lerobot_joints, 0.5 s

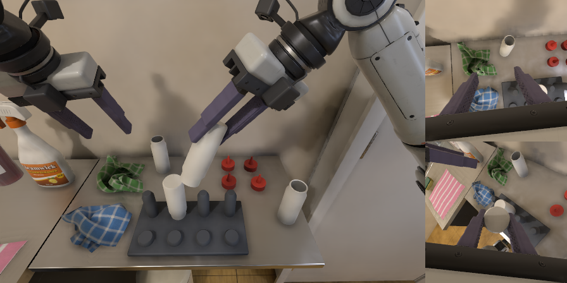R joints 77 23 -41 103 92 -96 -131, 442 9 1176, 9 62 -78, 47 -71 -52, 45. L joints 89 50 -57 111 81 -103 -120, 503 225 1150, 43 -8 -90, 5 -99 11, 76. Torso joints 397. Base. Head 0 37. Camera 157 0 1380, 80 0 -60, 0 -100 0
{"right_j1.pos": 76.6, "right_j2.pos": 23.4, "right_j3.pos": -41.4, "right_j4.pos": 103.1, "right_j5.pos": 91.6, "right_j6.pos": -95.6, "right_j7.pos": -131.4, "right_grip.pos": 35, "left_j1.pos": 89.1, "left_j2.pos": 50.2, "left_j3.pos": -57.0, "left_j4.pos": 110.8, "left_j5.pos": 81.3, "left_j6.pos": -103.0, "left_j7.pos": -119.9, "left_grip.pos": 59, "t1.pos": 396.9, "forward.pos": 0.0, "left.pos": 0.0, "turn_left.pos": 0.0, "pan.pos": 0.0, "tilt.pos": 37.2}

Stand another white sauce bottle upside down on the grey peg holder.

{"right_j1.pos": 81.4, "right_j2.pos": 19.7, "right_j3.pos": -46.9, "right_j4.pos": 101.5, "right_j5.pos": 87.1, "right_j6.pos": -99.0, "right_j7.pos": -145.9, "right_grip.pos": 31, "left_j1.pos": 91.2, "left_j2.pos": 50.8, "left_j3.pos": -61.7, "left_j4.pos": 112.2, "left_j5.pos": 76.9, "left_j6.pos": -102.3, "left_j7.pos": -124.4, "left_grip.pos": 59, "t1.pos": 393.8, "forward.pos": -0.3, "left.pos": 0.0, "turn_left.pos": 0.0, "pan.pos": 0.0, "tilt.pos": 37.2}
